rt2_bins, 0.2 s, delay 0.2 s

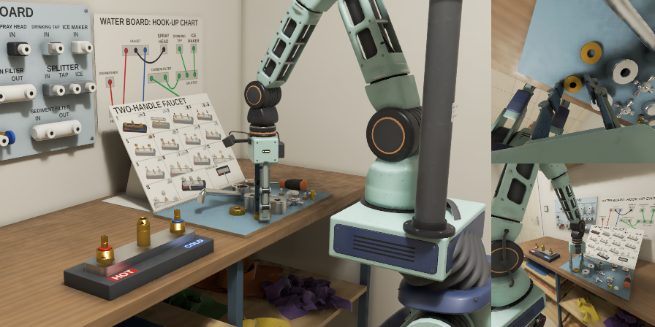R 387 -47 35, -1 0 -100, 68 -73 0, 52. Base. Camera -403 1182 467, 55 -81 -21, -82 -57 1

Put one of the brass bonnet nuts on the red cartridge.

0 128 128 128 128 128 128 232 128 128 128
